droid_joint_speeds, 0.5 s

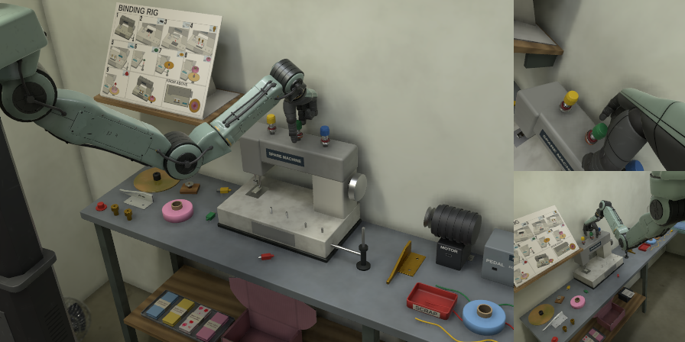R joints 34 43 74 26 -86 -38, 733 -311 318, 6 0 -100, 99 16 6, 50, tips 20 9 148, 20 104 150, 8 52 89, -13 49 79. Torso joints 711. Base. Camera -792 -1057 1205, 74 44 -52, 46 -88 -9

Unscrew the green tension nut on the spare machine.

[-0.15, -0.29, 0.51, -0.58, 0.22, 0.84, 0.57, 0.000, 0.000, 0.000, 0.000, 0.000, 0.000, 0.000, 0.000, 0.000, 0.000, 0.000, 0.000, 0.000, 0.000, 0.000, 0.000]
